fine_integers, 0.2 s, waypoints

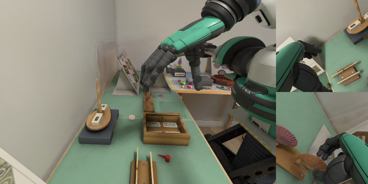R 456 -373 112, 0 -38 -93, 100 4 -1, 27, tips 16 26 124, 24 68 125, 6 67 125, -10 40 66, -21 39 59. L 439 150 303, 0 0 -100, -100 0 0, 96, tips 15 12 123, 21 -106 124, 4 -106 125, -13 -107 122, -28 -104 102. Camera 510 427 406, 2 -91 -41, -100 -3 3
45595,-37304,11159,19682,20537,-3973,2670,1555,2585,12412,2371,6827,12499,643,6683,12535,-987,4009,6648,-2086,3899,5944,43872,14956,30272,22215,-22205,-5,9600,1510,1200,12309,2106,-10568,12423,399,-10623,12529,-1252,-10688,12155,-2813,-10444,10218

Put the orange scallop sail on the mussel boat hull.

45673,-37267,8979,19617,20672,-3966,2338,1551,3100,12312,2271,6640,12449,644,6385,12433,-987,4009,6498,-2104,3907,5920,43876,14987,30287,22218,-22206,4,9600,1510,1199,12309,2106,-10568,12423,399,-10622,12529,-1252,-10688,12155,-2813,-10444,10218
